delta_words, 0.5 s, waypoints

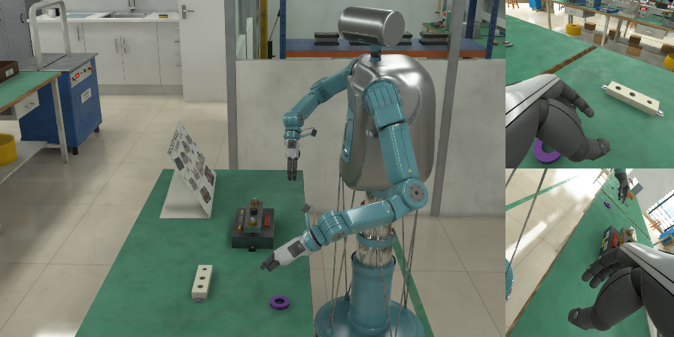R 150 880 2105, 0 100 -2, -19 -2 -98, 44, tips 15 17 125, 24 76 126, 7 77 126. L 41 881 1448, -47 69 55, 69 -11 72, 24, tips 15 -20 124, 15 -74 126, 7 -43 74. Base. Camera 983, 0 38 93, 100 1 0

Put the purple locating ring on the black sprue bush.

R left 1 up 1 tipaway 0 open 1t500500500i500500500m500500500 L right 55 up 5 near 85 tipnear 6 ccw 10 tipleft 2 close 1t500500500i500500500m500500500 B500500500
